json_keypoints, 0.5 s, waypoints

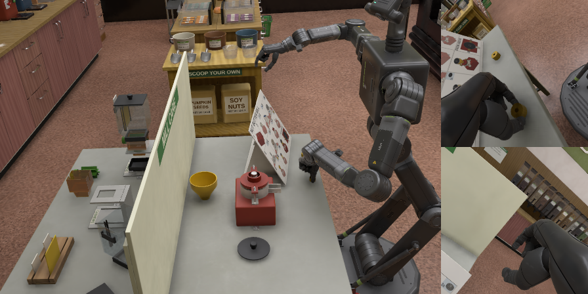R 466 -385 361, 50 5 -87, 86 7 50, 22, tips 15 21 124, 15 73 125, 7 43 74, -10 40 66, -22 39 60. L 277 42 16, 0 0 -100, 0 100 0, 10, tips 15 -29 124, 16 -63 125, 6 -44 73, -10 -41 65, -21 -39 59. Base. Camera 538 1673 1133, 6 -86 -50, -100 -3 -7
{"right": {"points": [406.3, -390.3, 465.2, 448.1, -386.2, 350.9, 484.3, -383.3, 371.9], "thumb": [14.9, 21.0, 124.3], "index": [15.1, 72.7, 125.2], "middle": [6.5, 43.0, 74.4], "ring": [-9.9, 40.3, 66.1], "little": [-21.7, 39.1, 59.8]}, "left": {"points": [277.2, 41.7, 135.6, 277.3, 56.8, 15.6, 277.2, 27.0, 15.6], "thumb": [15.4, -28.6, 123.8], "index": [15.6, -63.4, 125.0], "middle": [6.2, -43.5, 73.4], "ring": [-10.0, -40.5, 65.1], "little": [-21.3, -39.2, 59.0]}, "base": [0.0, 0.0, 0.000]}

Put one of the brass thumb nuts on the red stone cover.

{"right": {"points": [406.5, -390.5, 465.1, 448.2, -386.4, 350.7, 484.5, -383.5, 371.8], "thumb": [15.1, 21.2, 124.3], "index": [15.1, 72.8, 125.1], "middle": [6.5, 43.0, 74.6], "ring": [-10.0, 40.1, 65.4], "little": [-21.5, 39.1, 59.9]}, "left": {"points": [277.0, 41.6, 158.1, 277.0, 51.8, 38.1, 276.9, 31.8, 38.1], "thumb": [16.4, -45.2, 119.0], "index": [17.6, -48.5, 120.0], "middle": [6.3, -43.7, 67.5], "ring": [-9.9, -40.4, 59.7], "little": [-20.0, -39.2, 55.1]}}
